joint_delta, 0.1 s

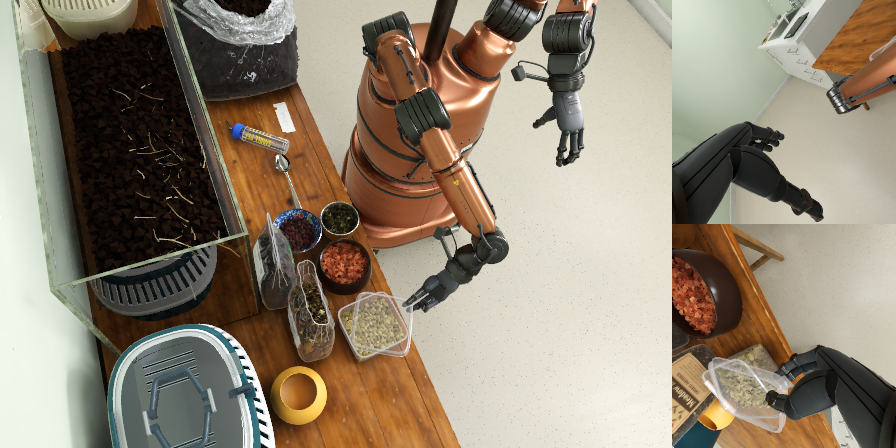R joints 8 65 12 69 -92 72 -54, 610 -342 69, 24 -97 -7, 0 7 -100, 15, tips 13 27 103, 20 54 105, 5 55 104, -9 34 55. L joints -38 18 0 101 -49 50 60, 462 -14 330, 0 0 -100, -100 0 0, 81, tips 13 10 103, 18 -89 104, 3 -89 105, -11 -90 102. Torso joints 13. Camera 929 -712 1180, -44 23 -87, 35 93 7

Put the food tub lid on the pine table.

R500500500500500500500501t499500501i500497501m500497501r500500501
